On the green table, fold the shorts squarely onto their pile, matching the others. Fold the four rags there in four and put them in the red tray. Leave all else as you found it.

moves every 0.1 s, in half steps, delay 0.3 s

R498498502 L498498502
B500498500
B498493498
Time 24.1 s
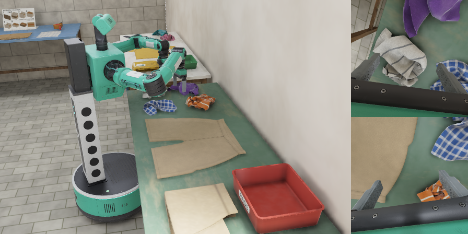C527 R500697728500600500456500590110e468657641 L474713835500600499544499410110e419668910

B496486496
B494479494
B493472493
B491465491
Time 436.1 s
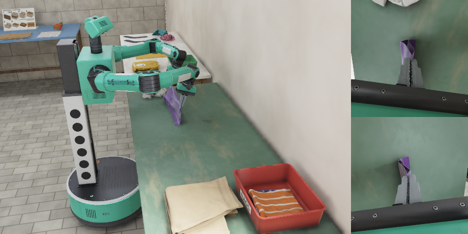C527 R506717706465593494408464483002e466652639 L491719790465593493592536516002e456668870

R543538509499500508500 L543538509497500508500
R541540509499500508500 L541542509497500508500
R541540509497500508500 L543542509499500508500
R541542509497500508500 L541542509499500508500
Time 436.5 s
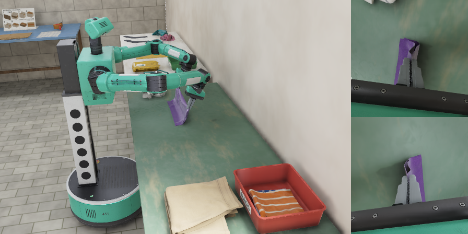C527 R516725708458591493411458484002e473657649 L501726791458591492589542516002e460670864

R541542509497500508500 L541540509499500508500
R541540509499500508500 L539542509499500508500
R539538509499500508500 L539540509499500508500
R533536508497500506500 L535538508499500506500e517520440
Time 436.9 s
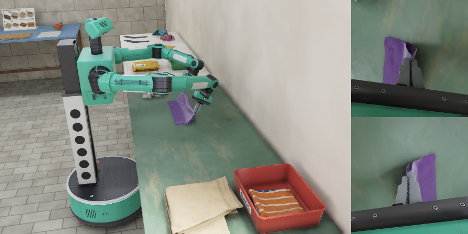C527 R525734710452587492414452485002e479664660 L510735793453588491586548515002e463676856

R528530505498500504500 L529530507499500506500
R522520505 L522522505
R514516504 L514516504
R506506503
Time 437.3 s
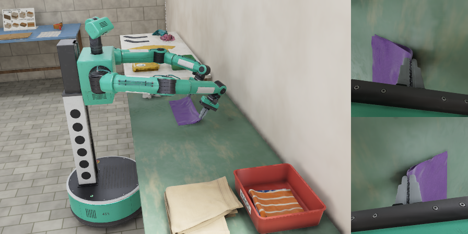C527 R533741712448585491416447485002e483670672 L518742794448585491584553515002e466681845

R500500500 L500500502
hold
hold
R498496502500498500511 L496496502500500500511
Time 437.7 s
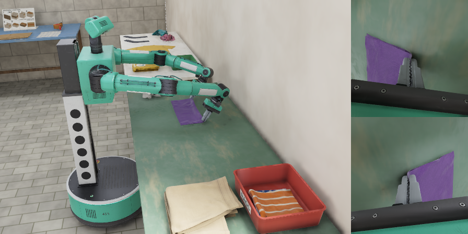C527 R536744712448585491416447485002e484673675 L521745795448585491583553515002e467682842

R498494502500498500522 L498494502500500500522
R500490502500500496500 L500490502500500496500
R504490500501502492500 L504492500501500492500
R512492501501500488500 L512492503501500488500
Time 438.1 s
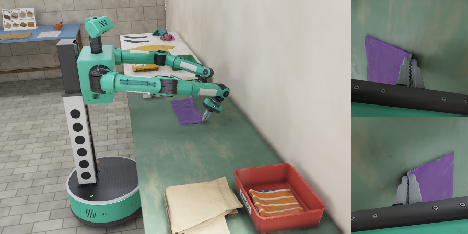C527 R536744712448585491417447485017e484672676 L521745795448585491583553515019e467682842

R518494504502500486500 L518494504502500486500
R521494507504500484500 L522494505502500484500
R524490505504500482500 L524490505502500482500
R522480505504500480500 L521480507504500480500
